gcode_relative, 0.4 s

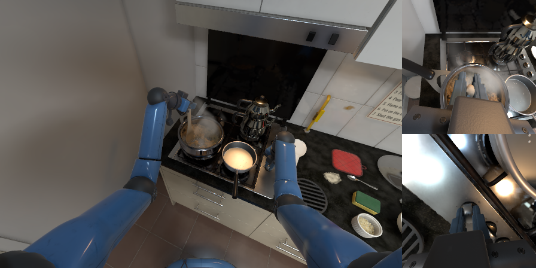R 580 -358 87, 0 0 -100, 82 57 0, 16. L 741 43 367, 59 -49 -64, -64 -77 -1, 14. Base. Head 0 50. Camera 107 -1 911, 64 0 -77, 0 -100 0

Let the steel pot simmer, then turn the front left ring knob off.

T1 G91 G1 X0.0 Y0.0 Z0.0 A0.0 B0.0 C0.0 S0.3
T2 G91 G1 X0.0 Y0.0 Z0.0 A0.0 B0.0 C0.0 S0.2
